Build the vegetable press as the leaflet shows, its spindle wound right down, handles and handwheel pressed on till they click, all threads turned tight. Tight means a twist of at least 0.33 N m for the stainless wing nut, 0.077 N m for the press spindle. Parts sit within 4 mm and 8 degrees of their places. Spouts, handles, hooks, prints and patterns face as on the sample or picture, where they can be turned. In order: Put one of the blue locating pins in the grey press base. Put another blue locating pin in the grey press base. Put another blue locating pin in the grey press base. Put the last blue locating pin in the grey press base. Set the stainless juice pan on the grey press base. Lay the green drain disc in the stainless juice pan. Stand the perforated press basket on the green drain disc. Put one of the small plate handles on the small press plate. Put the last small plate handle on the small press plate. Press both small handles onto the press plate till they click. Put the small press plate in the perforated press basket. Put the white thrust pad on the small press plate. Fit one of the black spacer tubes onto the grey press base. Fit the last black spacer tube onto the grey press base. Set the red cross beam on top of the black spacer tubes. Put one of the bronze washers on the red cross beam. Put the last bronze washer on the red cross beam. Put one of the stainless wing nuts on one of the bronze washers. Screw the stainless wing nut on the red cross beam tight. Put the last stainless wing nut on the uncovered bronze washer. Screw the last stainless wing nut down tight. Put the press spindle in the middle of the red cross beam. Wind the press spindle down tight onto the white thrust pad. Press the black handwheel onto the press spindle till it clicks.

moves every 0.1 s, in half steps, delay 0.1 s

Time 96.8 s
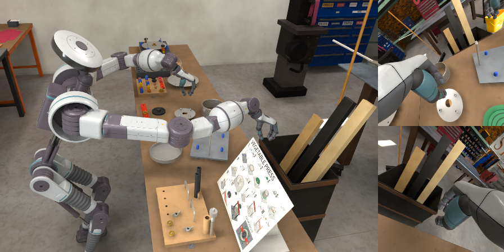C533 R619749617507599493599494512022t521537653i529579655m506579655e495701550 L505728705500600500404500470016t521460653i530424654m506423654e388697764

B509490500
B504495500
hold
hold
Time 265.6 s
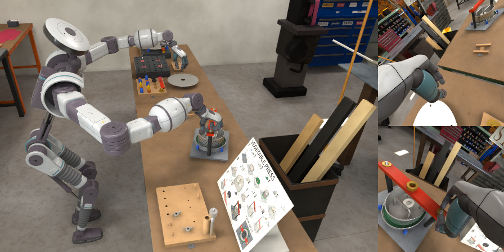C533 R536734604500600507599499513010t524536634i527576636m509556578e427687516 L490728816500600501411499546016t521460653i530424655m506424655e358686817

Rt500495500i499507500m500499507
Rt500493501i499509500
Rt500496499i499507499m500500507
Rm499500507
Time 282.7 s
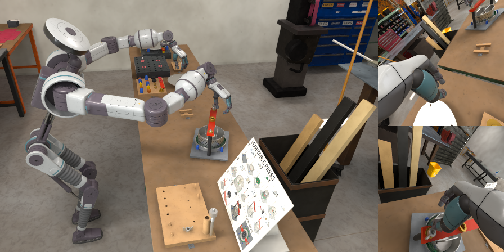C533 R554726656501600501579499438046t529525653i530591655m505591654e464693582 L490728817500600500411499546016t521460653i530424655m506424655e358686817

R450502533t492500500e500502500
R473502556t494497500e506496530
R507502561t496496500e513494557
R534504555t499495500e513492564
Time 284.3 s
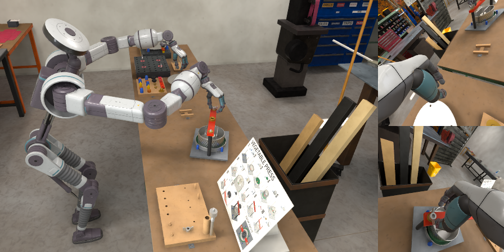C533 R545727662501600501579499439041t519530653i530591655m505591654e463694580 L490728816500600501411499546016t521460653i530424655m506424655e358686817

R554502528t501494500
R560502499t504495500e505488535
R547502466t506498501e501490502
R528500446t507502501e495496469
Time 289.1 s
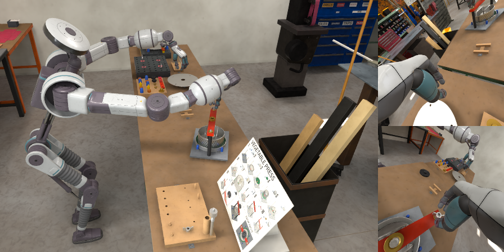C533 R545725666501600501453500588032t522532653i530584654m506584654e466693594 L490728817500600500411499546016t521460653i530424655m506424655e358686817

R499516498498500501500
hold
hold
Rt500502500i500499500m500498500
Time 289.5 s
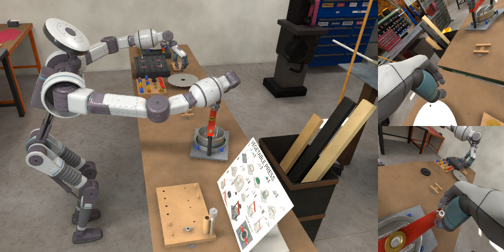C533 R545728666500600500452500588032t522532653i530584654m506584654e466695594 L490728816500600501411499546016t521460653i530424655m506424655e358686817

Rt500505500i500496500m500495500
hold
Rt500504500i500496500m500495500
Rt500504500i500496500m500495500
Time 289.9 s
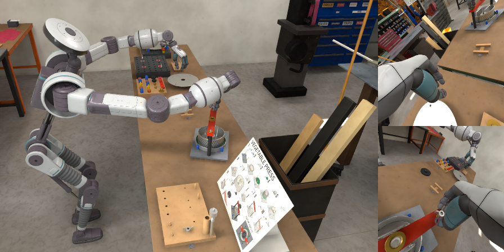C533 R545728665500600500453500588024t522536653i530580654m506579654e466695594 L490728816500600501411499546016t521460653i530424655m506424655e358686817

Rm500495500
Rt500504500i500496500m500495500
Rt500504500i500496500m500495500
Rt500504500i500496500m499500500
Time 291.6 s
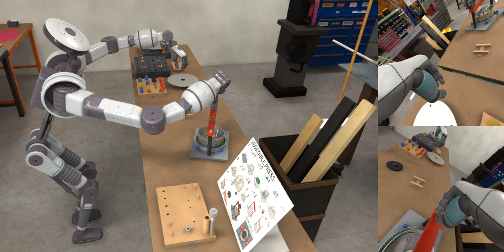C533 R544728666500600499510501599010t522543653i530572654m506573654e461699572 L490728816500600501411499546016t521460653i530424655m506424655e358686817

R502500503502570499500
R502500503502570499500
R502500503500564497500e491486474
R502500503500540497500
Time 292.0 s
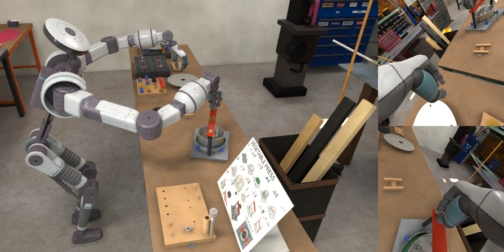C533 R544728667500600500558500582009t522543653i530572654m506573654e458699562 L490728816500600501411500546016t521460653i530424655m506424655e358686817

hold
hold
hold
R502500503500538500500e502526513
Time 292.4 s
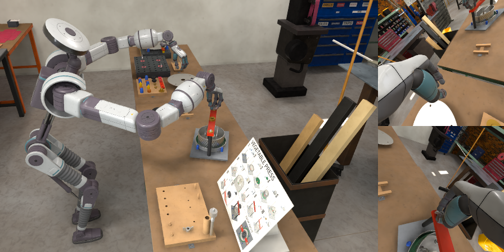C533 R544728667501600500571499570010t521543653i530571654m506573654e457698560 L490728816500600501411499546016t521460653i530424655m506424655e358686817

R502500503498574501500e505544528
R504500502500592500500
R505500504500592500500
R504500502499564498500t504522492i500489496m500490496
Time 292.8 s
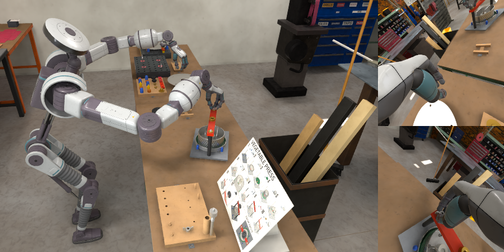C533 R544728667500600501594500535010t520543653i530571653m506574654e458704564 L490728816500600501411499546016t521460653i530424655m506424655e358686817

hold
hold
R502500499498502501500t506523492i499491497
hold
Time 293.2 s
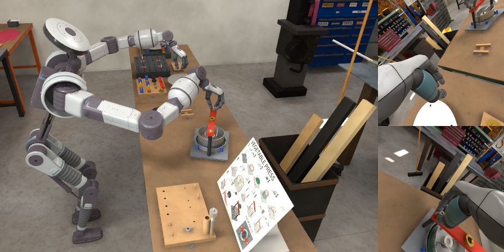C533 R544728668501600501600499508010t519542653i530569653m506575655e459704569 L490728817500600501411499546016t521460653i530424655m506424655e358686817

hold
R503500498498538501500
R504500499498578501500
R504500499498596501500e525490590
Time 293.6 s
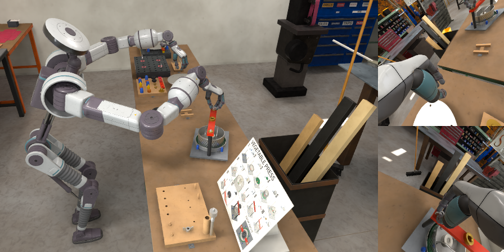C533 R545728668501600501600499499010t519542653i529570654m506575655e460703571 L490728816500600501411499546016t521460653i530424655m506424655e358686817

R503500498498592501500t508524492i500492497m500488495
R500500497498560501500
hold
R498500497498506501500
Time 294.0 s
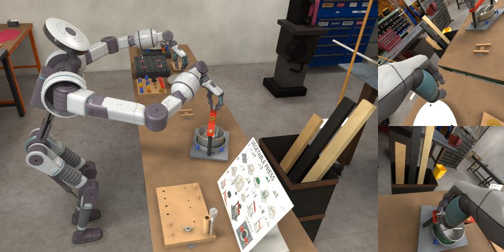C533 R546728668501600501583500444011t517542653i530568653m506577655e464703587 L490728817500600500411499546016t521460653i530424655m506424655e358686817

Rt510524492i500494498m500486494
R498500497498498501500
R498500497498470501500e495496465
R496500498500444503500t508518495i499496498m500489496
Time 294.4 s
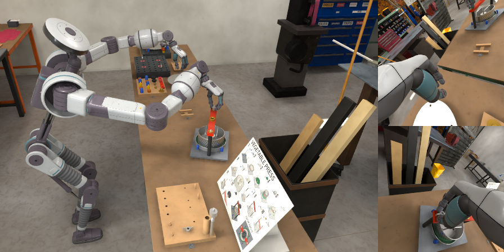C533 R546728668501600500582499443011t518542653i530568653m506577655e464703587 L490728817500600501411499546016t521460653i530424655m506424655e358686817

R498500497501456502500t502506498i500499499m500497499
Rt498499500i500499500m501502501
Rt497499500i500499500m501503501
Rt497499500m500504501
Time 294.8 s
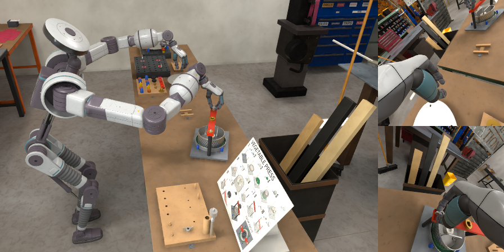C533 R545728668501600500595499467012t520541653i530570654m506575655e462703580 L490728816500600501411499546016t521460653i530424655m506424655e358686817

R499502498500498500500t498499499i500500499m500503500
Rt499497499i500503499m500504499
Rt500493500i500510500m500506500
Rt502491500i499515500m500507499
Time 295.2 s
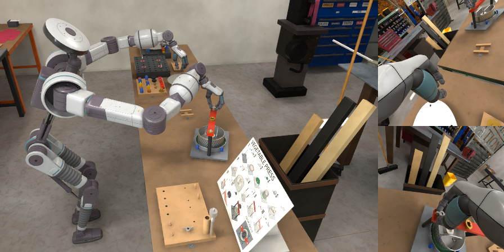C533 R545728667501600500595499468016t518539653i530571653m506579655e462703579 L490728817500600501411499546016t521460653i530424655m506424655e358686817

Rt503494501i499513501m500504500
Rt503498500i500505501m500501499
hold
R500496500
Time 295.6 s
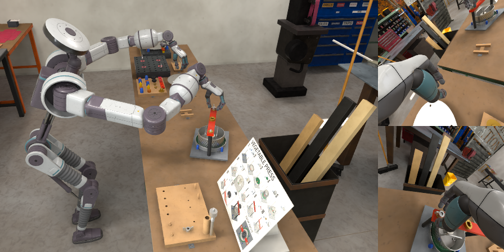C533 R545728667501600500595499468034t520531653i530586654m506585655e462703579 L490728816500600501411499546016t521460653i530424655m506424655e358686817

R500482500
R500470500500494500500t500498500i500502500m500502500
R500470500500482500500t500494500i500506500m500505500
R499480498500470500500t500491500i500509500m500508500e494490475
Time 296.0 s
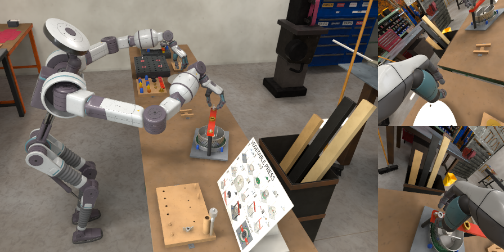C533 R545725667501600500595499469033t521532653i530584655m506585654e463701579 L490728816500600501411499546016t521460653i530424655m506424655e358686817

R499488496500466500500e491492467
R499492496503462500500e491496463
R499496498503444500500e487506458
R499498498501424502500
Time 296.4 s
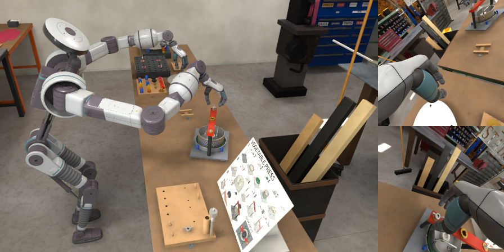C533 R545722667501600500600499493049t521523653i530593655m506593654e461700573 L490728816500600501411500546016t521460653i530424655m506424655e358686817

R499498498500414500500
R498502497503412500500e485508462
R498500497503412500500
R500498497503412500500
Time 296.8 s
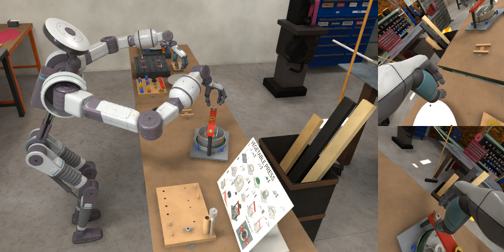C533 R544722667501600499587500549050t521523653i530593655m506593654e458702565 L490728816500600501411499546016t521460653i530424655m506424655e358686817

R499502498503412500500
R499502498501412502500
R500502497501412502500
R502500499501412502500
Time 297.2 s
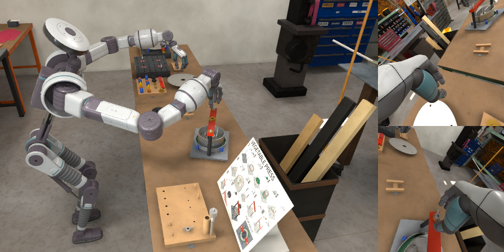C533 R544722666502600500541499591050t521523653i530593655m506593654e459703567 L490728816500600501411499546016t521460653i530424655m506424655e358686817

R500502500500412503500e527472586
R500500500500412503500
R502498499498412501500
R500502500498418501500
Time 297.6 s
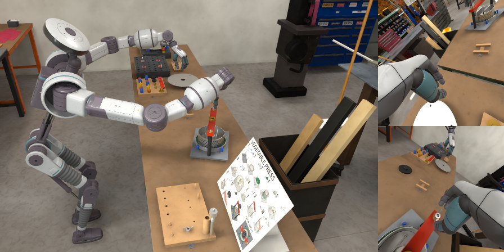C533 R545722666501600501479499598050t521523653i530593655m506593654e464699584 L490728816500600501411499546016t521460653i530424655m506424655e358686817

R498512501497448502500
R498524501
R499530498
R499530496
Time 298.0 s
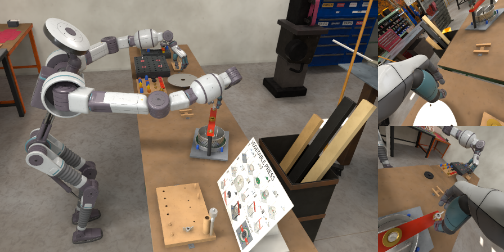C533 R545724666501600501444500583050t521523653i530593655m506593654e466693601 L490728817500600500411499546016t521460653i530424655m506424655e358686817

R499518498
hold
hold
Rt500502500i500498500m500499500
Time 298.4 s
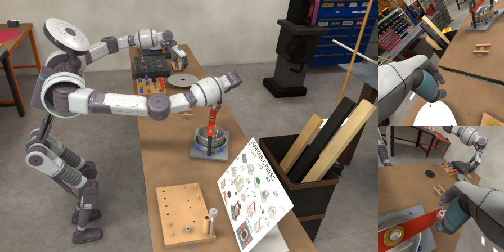C533 R545728665500600500444500583050t521523653i530593655m506593654e466695600 L490728816500600501411499546016t521460653i530424655m506424655e358686817

Rt500506500i500495500m500496500
hold
Ri500495500m500496500
Rt500503500i500495500m500496500
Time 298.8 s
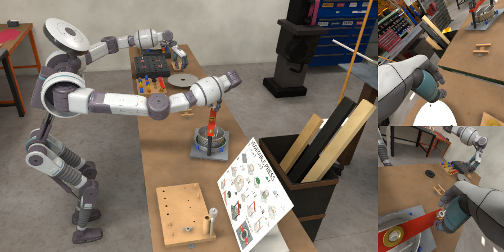C533 R545728666500600500444500583042t521527653i530589655m506590654e466695600 L490728816500600501411499546016t521460653i530424655m506424655e358686817

Rt500503500i500495500m500501500
Ri500495500m500501500
Rt500503500i500495500
Rt500503500i500495500
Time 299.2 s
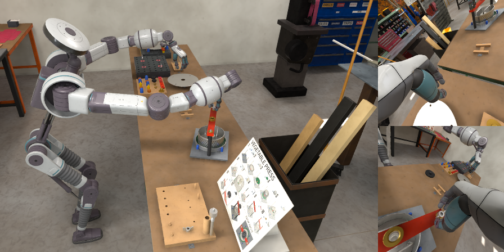C533 R545728666500600500444500583036t521530653i530584655m506590654e466695600 L490728817500600501411499546016t521460653i530424655m506424655e358686817

Rt500503500i500495500
Rt500499500i500495500
Ri500495500
Ri500495500
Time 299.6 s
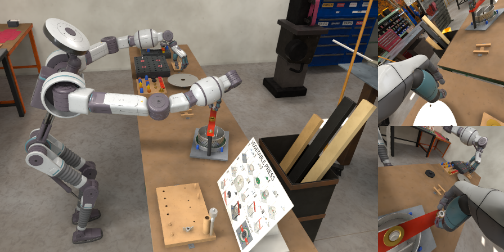C533 R545728665500600500444500583032t521532653i530578655m506590654e466695600 L490728816500600501411499546016t521460653i530424655m506424655e358686817

Ri500495500
Ri500495500
Ri500494500
Rt501504500i500497499m500499500
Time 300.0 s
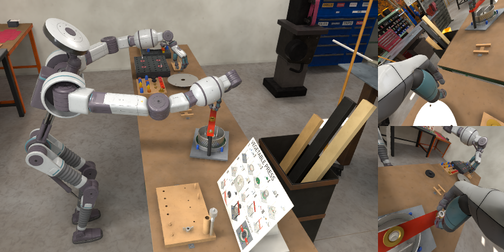C533 R545728666500600500444500583030t521531653i530572655m506590654e466695600 L490728817500600501411499546016t521460653i530424655m506424655e358686817

Rt501510498i499494497m500497499
R502502499500504500500t501512498i499494497m500496499
R500502500500524500500t501509498
R500500500500546500500t502510498i500492497e488530425
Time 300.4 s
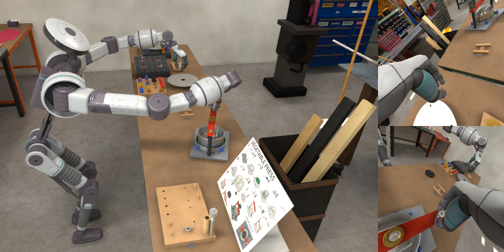C533 R545728666500600500445500583026t521533653i530571654m506588654e466695600 L490728817500600501411499546016t521460653i530424655m506424655e358686817

R497500500500558500500t503513497i500491497m500496499
R497500500502556499500t505515496i500490496
R498500501502538499500t507518496i499489496m500494498
Rt510520495i499488495m500492498
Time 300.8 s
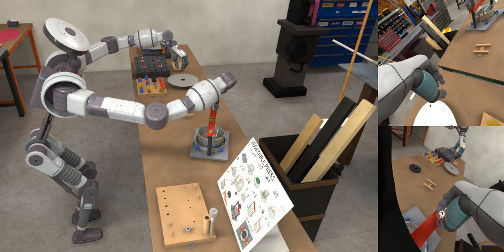C533 R544728666500600499477501597026t513534652i530570654m506590654e464701585 L490728816500600501411499546016t521460653i530424655m506424655e358686817

Rt511520495
Ri499488495
hold
hold
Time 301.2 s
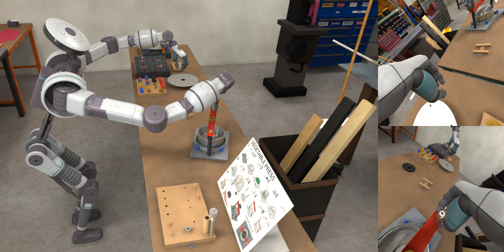C533 R544728666500600500483500599024t511535651i531569654m506589654e463703582 L490728816500600501411499546016t521460653i530424655m506424655e358686817

R500498503
hold
hold
R498498504500534500500
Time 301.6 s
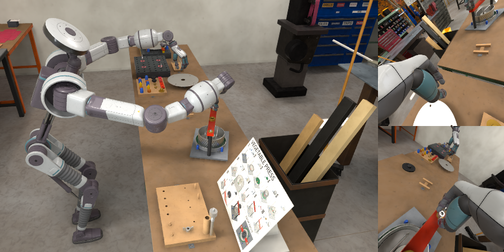C533 R544728666500600500483500599024t512535651i531569654m506589654e463703582 L490728816500600501411499546016t521460653i530424655m506424655e358686817

R498498504500560500500e481514432
R497498502502548499500
Rt515522496i498487496m500494499
hold
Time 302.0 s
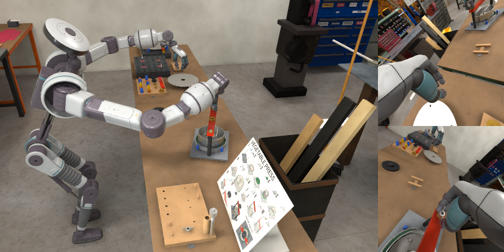C533 R544728666500600500510500599020t506536650i531568653m506583653e461705574 L490728816500600501411499546016t521460653i530424655m506424655e358686817

hold
R501498504499534498500t517524495i499485494m500496499
R499498506499560498500
R499498506500548497500
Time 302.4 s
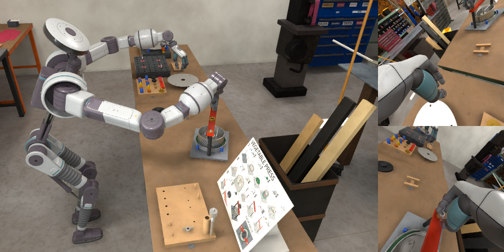C533 R543728666500600500524500597017t503536650i531566654m506579652e460705571 L490728816500600501411499546016t521460653i530424655m506424655e358686817

R501498504502522499500t521524496i498485495m500498500
hold
hold
R500498507498522497500t523525496i498485494m500497500
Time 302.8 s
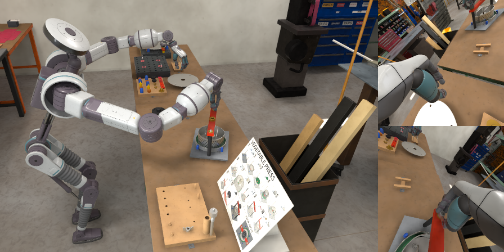C533 R543728666500600501538499593014t499537650i531564654m506578652e458706567 L490728816500600501411499546016t521460653i530424655m506424655e358686817

R500498507498538497500
R499498506499532498500
hold
Rt527525496m500497498
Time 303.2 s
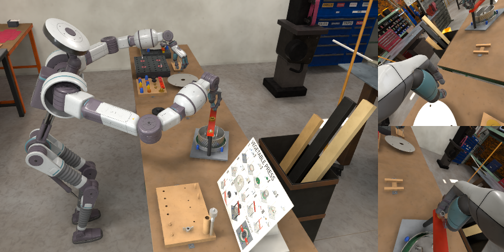C533 R543728667500600501553499585012t496538649i531562654m506577653e458706564 L490728816500600501411499546016t521460653i530424655m506424655e358686817

hold
R501498504497506500500
R502498506497522500500e499488496
R500498507498538497500
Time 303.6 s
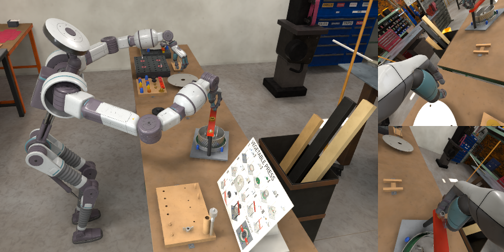C533 R543728667500600501555499584012t497537649i531562654m506576652e457706564 L490728816500600501411499546016t521460653i530424655m506424655e358686817

R500498507498530497500t528526496
hold
hold
Rt530526496m500497500
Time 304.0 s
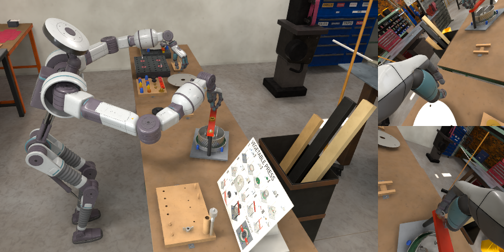C533 R543728667501600501567499575011t496538649i531561653m506576652e457705562 L490728816500600501411499546016t521460653i530424655m506424655e358686817

R501498504497508500500
R502498506497524500500
R503498508497538500500
R502498506499530498500
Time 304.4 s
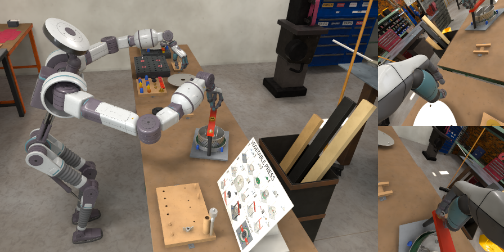C533 R543728667500600501573499568009t495538649i531558652m506576653e457705562 L490728816500600501411499546016t521460653i530424655m506424655e358686817

R502498506t532526496i499494497m500497498
hold
hold
R503498508497524500500
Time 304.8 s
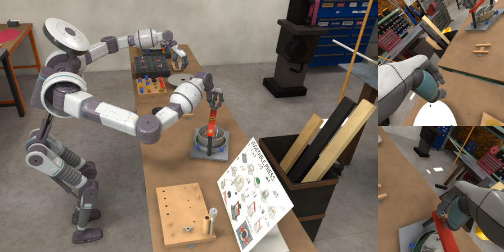C533 R543728667501600501579499562007t495539649i531557652m506576652e457705562 L490728816500600501411499546016t521460653i530424655m506424655e358686817

R504498509497540500500t533525496
R504498509497532500500
R505498507
hold
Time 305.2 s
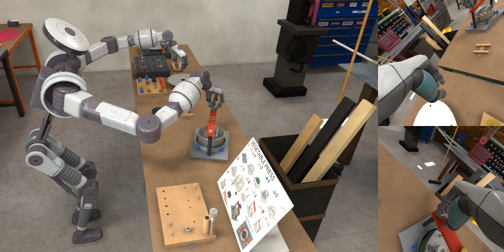C533 R543728667500600501588499547007t495539649i531556651m506577652e457705563 L490728816500600501411499546016t521460653i530424655m506424655e358686817

hold
R505498507497524500500t534525495m500495498
R506498508497540500500e508488519
R506498508499532498500
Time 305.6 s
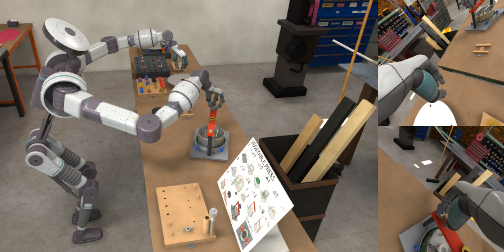C533 R543728667500600501592500539006t495540648i531556651m505577652e457705564 L490728816500600501411499546016t521460653i530424655m506424655e358686817

Rt536525496i498497499
hold
hold
R505498504496474501500t522521498i499498499m501496499
